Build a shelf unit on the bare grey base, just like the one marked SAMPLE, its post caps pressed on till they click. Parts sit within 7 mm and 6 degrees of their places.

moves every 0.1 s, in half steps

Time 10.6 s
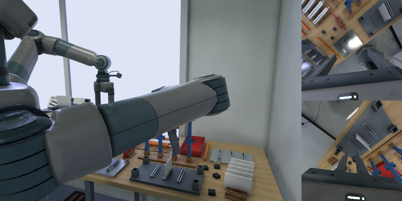C509 R531594468528596504487499599029e538516385 L442561503500600500563500423128e361469500

R526488439500610506500
R523492440500610506500
R523496442502610507500
R522498444505612505500
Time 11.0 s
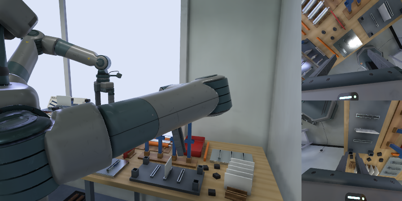C509 R535592459521597489549500587029e540517383 L442561503500600500563500423128e360469500

R521500446505612505500
R521502448505612504500
R518504449505610504500
R518506451506610502500e526510458
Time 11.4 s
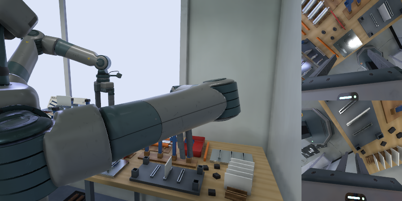C509 R539593450508598482591500541029e543519378 L442561503500600500563500423128e360469500

R520506452508610502500e530504446
R520508452508610500500
R520508452508610500500
R520508452507612498500
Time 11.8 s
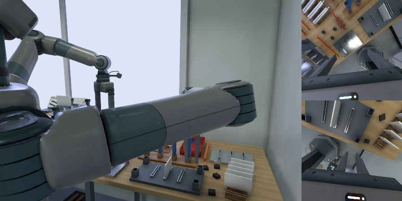C509 R542594443497599485598500480029e549519368 L442561503500600500563500423128e360469500

R522510452507612498500
R524510453505612495500
R524510453505610495500
R526510451504610495500
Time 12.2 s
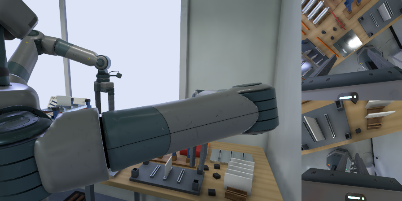C509 R545596436492599491572500431029e554520356 L442561503500600500563500423128e360469500

R527510449504610495500
R530510446502612494500
R530508444502612492500
R531508442500612492500e512490437
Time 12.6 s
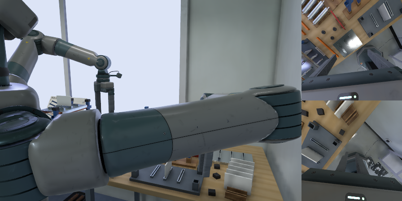C509 R551598427493600499510500400029e557519343 L442561503500600500563500423128e360469500

R532508438500610494500e509488438
R535508435498610493500e507486440
R537506434498608493500
R535502433497600495500
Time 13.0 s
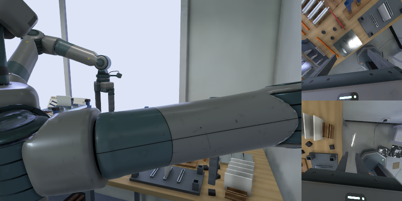C509 R557600417498600502449500414029e558517332 L442561503500600500564500423128e360468501

R532500436497590497500
R527498447497570497500
R522498460497552497500
R511498474
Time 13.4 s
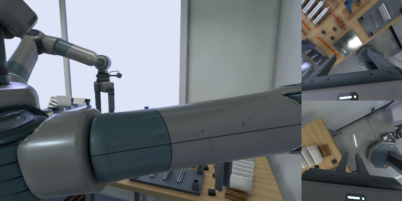C509 R562600408500600501417500444029e559516324 L442561503500600500564500423128e360468501

R504498487498514499500
hold
R499498498
hold
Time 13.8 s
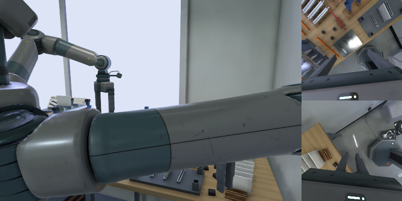C509 R562600407500600500414500449029e559516323 L442561503500600500563500423128e360468501

hold
R499496498 L499496498
R499488498e498488506 L499488498e506492502
R498476499e498476506 L499476498e506480502
R498462499e500464506 L499462498e506464502
R498452499e501454504 L499450498e506454502
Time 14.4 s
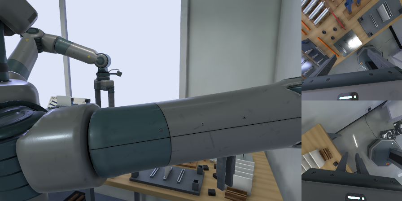C509 R562597407500600500414500449029e558513323 L443558503500600500563500423128e360466500

R499440498e499446504 L499440498e506446500
R499436498e499444504 L499436498e504444499
R499434498e499444504 L499434498e504444499
R499438498e501446504 L499438498e506446500
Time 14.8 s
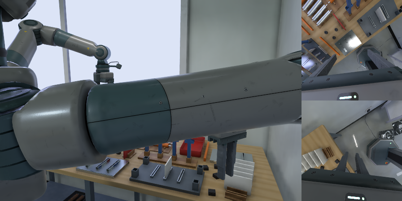C509 R562587407500600500414500449029e558503323 L442548503500600500563500423128e360457500

R500444500e501450504 L498444499e506448502
R498446499e501450504 L498446499e508448502
R498448499e501450504 L498448499e508448502
R499444498e501448504 L499446498e508448502
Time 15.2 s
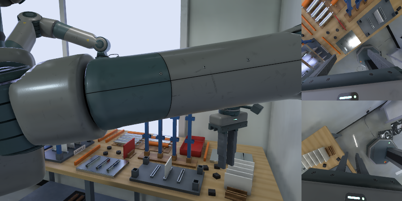C509 R562578407500600500414500449029e558495323 L442539503500600500563500423128e360448500

R499446498e501450504 L499446498e508448502
R499444498e501448504 L499444498e508446502
R499444498e501448504 L499444498e508446502
R499444498e501446504 L499444498e508446502
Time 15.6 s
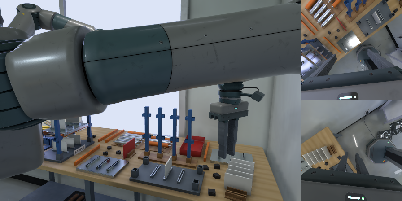C509 R562569407500600500414500449029e558486323 L443530503500600500563500423128e360439500

R499444498e501448504 L499444498e508446502
R499442498e501446504 L499442498e506446502
R499444498e501448504 L499444498e508446502
R499444498e500448506 L499444498e508446502
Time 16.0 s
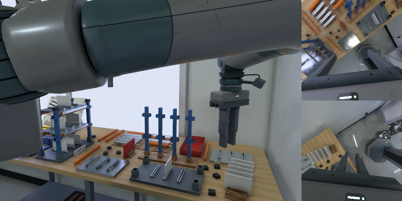C509 R562560407500600500414500449029e558477323 L443521503500600500563500423128e360430500

R498444499e500448506 L499444498e508446502
R498444499e500448506 L499444498e508446502
R498450499e500450506 L499448498e508448502
R499458498e500454506 L499458498e509452505
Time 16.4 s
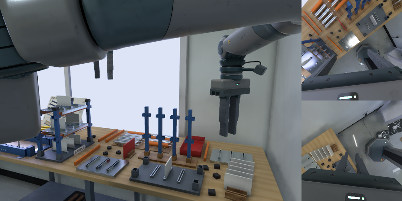C509 R562551407500600500414500449029e558468323 L443512503500600500563500423128e360421500

R499472498e500468506 L499472498e509466505
hold
hold
hold
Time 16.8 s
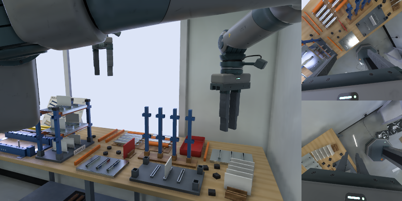C509 R562548407500600500414500449029e558464323 L443509503500600500564500423128e361417501

hold
B501501502
B503505511
L496498499 B507510525
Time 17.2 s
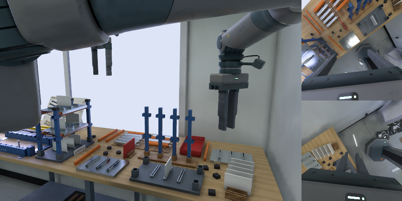C509 R561548411500600500415500447029e559463326 L440508504500600500565500424128e358417501

B512516539
B515522550
B518527560
B519530567
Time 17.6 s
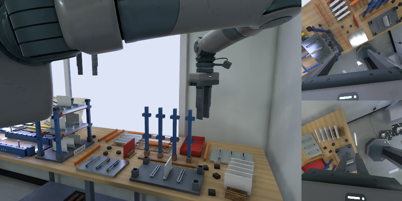C509 R549548450500600500425500434029e560464361 L413509522500600500577500436128e337417504

B520531571
B520531571
B519530569
B517527564
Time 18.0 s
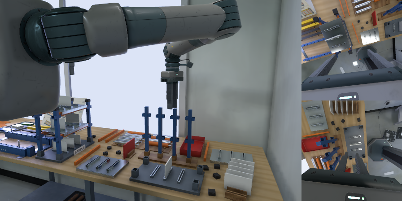C509 R523548495500600500441500419029e554463410 L375509537500600500589500454128e304417503

B515523555
B513519544
B509513531
B505507517
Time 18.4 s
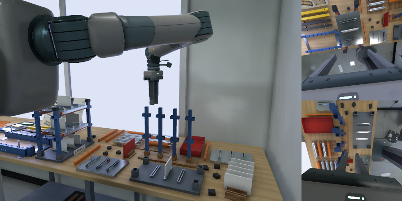C509 R504548518501600499451500413029e544463441 L352509542501600500594499465128e283417498

hold
hold
hold
hold
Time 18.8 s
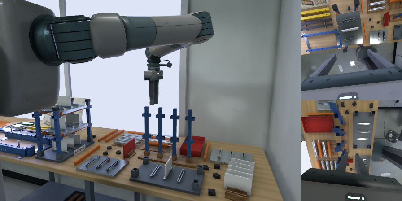C509 R505548517500600500451500413029e543463443 L353508540500600500594500465128e282416498

hold
hold
hold
hold
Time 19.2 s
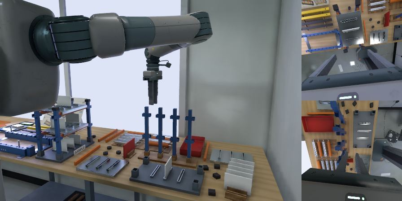C509 R504548518500600500451500413029e543463443 L352509541500600500594500465128e282417498

hold
hold
L501498498
hold
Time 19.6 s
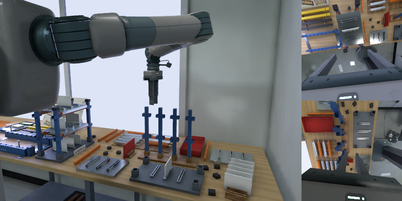C509 R504548518500600500451500413029e543463443 L352509541500600500594500465128e282417498

hold
R520510481500500500497
R542524462 L499498496
R577544432
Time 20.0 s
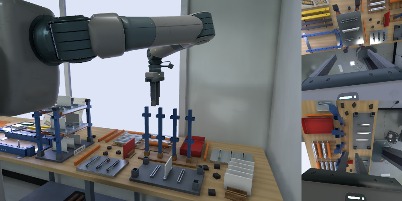C509 R507549516500600500451500413026e544464441 L352509541500600500594500465128e283417498

R604558411
R625572394
R633578388e547540378
R637584389 Le507500506
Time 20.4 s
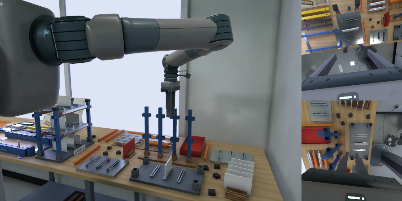C509 R528562498500600500451500413026e553471422 L353509541500600500594500465128e282417498

R638586393
R639584396
R639586396
R642584394501502498500
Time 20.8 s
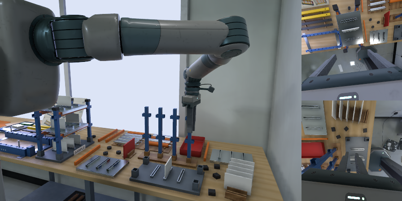C509 R551577481499600500451500413026e558477404 L352509541500600500594500465128e282417498

R642584394
R644582395
R641580396
R636576401
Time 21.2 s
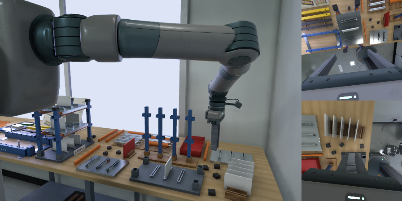C509 R575591464499600500451500413026e558483391 L353509541500600500594500465128e283417498

R623570408e499522481
R602560425
R576548442
R546542463
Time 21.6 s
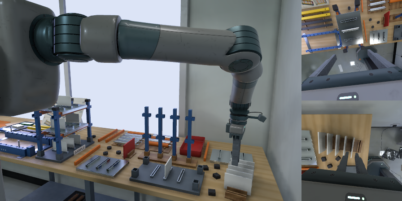C509 R592601452499600500450500413026e558487388 L353509541500600500594500465128e283416498

R522538481
R506528493
hold
hold
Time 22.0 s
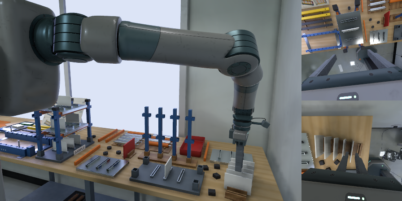C509 R594606451500600500450500413026e558490390 L353509541500600500594500465128e283416498

hold
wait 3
R496496501
hold
hold
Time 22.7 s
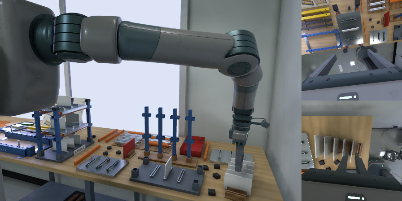C509 R593606451500600500450500413026e558490390 L353509541500600500594500465128e283416498

R496496499
R496496499
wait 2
R499518498
R499540498499500502500
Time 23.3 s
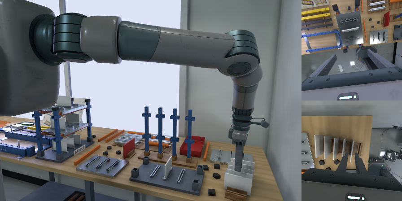C509 R593606451500600500450500413026e558490390 L353509541500600500594500465128e283416498

R499562498
R500570500
R498566499
R498554499
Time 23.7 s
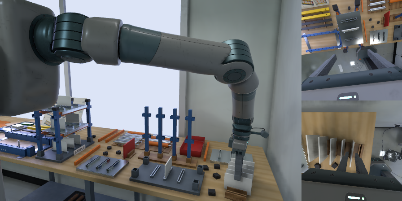C509 R593617451499600500451499413026e557496396 L353509541500600500594500465128e283416498

R499534498
hold
hold
R498498499501502498474
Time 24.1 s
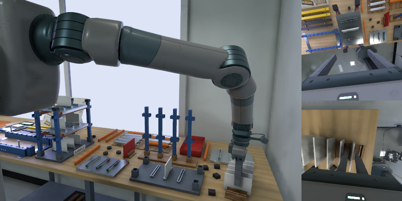C509 R594622451499600500450499413026e556499398 L353509541500600500594500465128e283416498

hold
hold
R498498499
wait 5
R499500498
hold
hold
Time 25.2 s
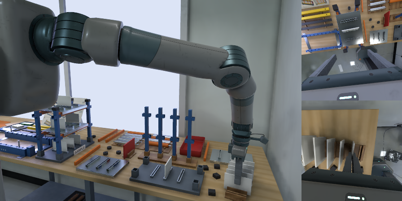C509 R593622451500600500450500414004e556499398 L353509541500600500594500465128e283416498

R498474499
R498446499500498500500
R496414499500492500500
R492398500500480500500
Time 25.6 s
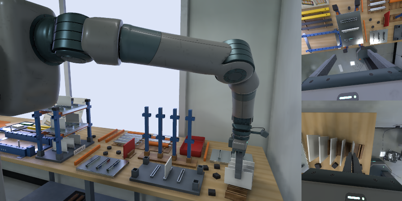C509 R593613451500600500452500412004e557495395 L353509541500600500594500465128e283416498

R479392502500456500500
R464396511500430500500e505454460
R447408518499410502500e502458469
R433424523499400502500
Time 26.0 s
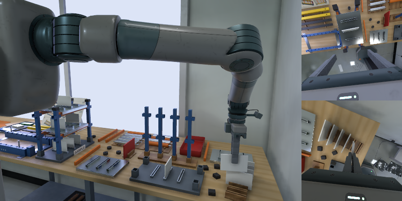C509 R588597453500600500489500401004e558487386 L353509541500600500594500465128e283417498

R426438525498394501500
R422450526500392500500
R422458526500392500500
R420466525500394500500
